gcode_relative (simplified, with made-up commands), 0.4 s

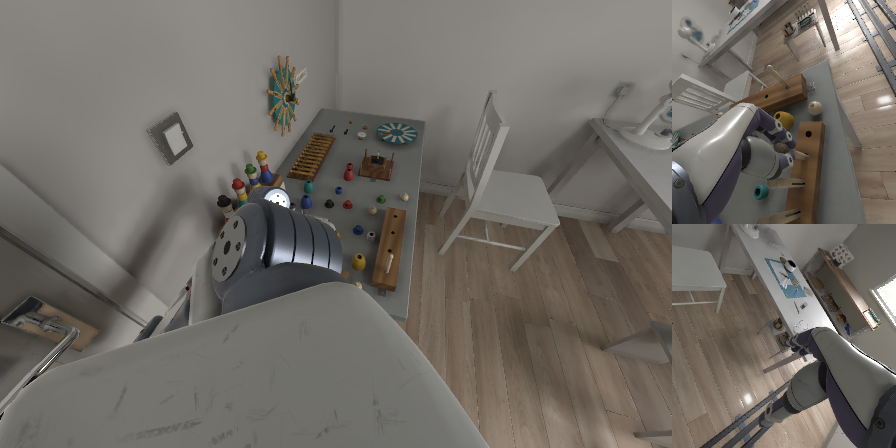R 621 67 1240, 0 0 -100, 100 0 0, 96, tips 15 -12 123, 21 106 124, 4 106 125, -13 107 122, -28 104 102. L 172 454 870, 0 0 -100, -98 22 0, 3, tips 15 -36 124, 24 -53 126, 6 -56 125, -10 -40 64, -21 -39 57. Base. Head 71 48. Camera 76 74 1435, 22 63 -75, 94 -33 0

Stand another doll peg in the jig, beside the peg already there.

T2 G91 G1 X2.3 Y0.1 Z17.0 A0.0 B0.0 C0.0 S0.0
T2 M100 (index) -0.4 0.9 -1.2
T2 M100 (ring) 0.1 0.0 -4.3
T2 M100 (little) 0.5 -1.1 -2.4
